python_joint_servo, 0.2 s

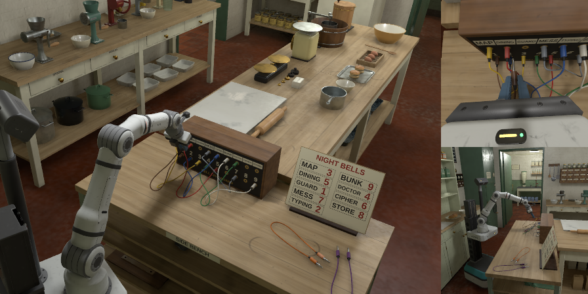R joints -28 28 82 -2 40 5, 670 322 187, 44 21 -87, 42 -91 -1, 13. Torso joints 390. Base. Camera -282 -1109 1297, 53 65 -54, 80 -60 6
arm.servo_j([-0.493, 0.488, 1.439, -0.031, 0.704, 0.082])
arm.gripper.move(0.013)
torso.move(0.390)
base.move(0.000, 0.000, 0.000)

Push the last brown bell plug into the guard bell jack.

arm.servo_j([-0.467, 0.522, 1.423, -0.074, 0.683, 0.151])
arm.gripper.move(0.000)
